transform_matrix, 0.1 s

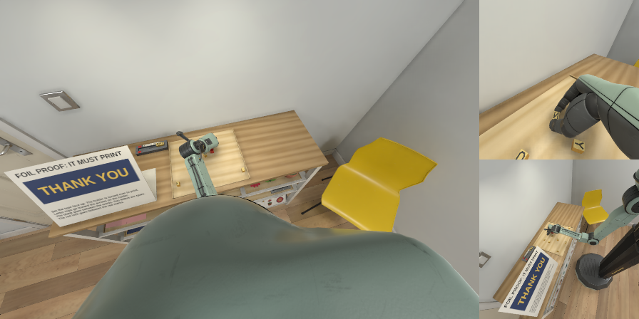R 698 -38 29, 45 16 -88, 33 -94 -1, 8, tips 20 35 149, 21 71 151, 8 53 89, -13 48 80. Base. Camera 94 -24 791, 49 -18 -85, -35 -94 0
matrix: 0.832 0.329 0.446 0.698 0.287 -0.944 0.162 -0.038 0.474 -0.006 -0.880 0.029; gripper: 0.008; thumb: 0.020 0.035 0.149; index: 0.021 0.071 0.151; middle: 0.008 0.053 0.089; ring: -0.013 0.048 0.080
base: 0.000 0.000 0.000

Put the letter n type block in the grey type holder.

matrix: 0.832 0.329 0.446 0.698 0.287 -0.944 0.162 -0.038 0.474 -0.007 -0.880 0.032; gripper: 0.000; thumb: 0.020 0.041 0.148; index: 0.022 0.065 0.149; middle: 0.008 0.053 0.087; ring: -0.013 0.048 0.077
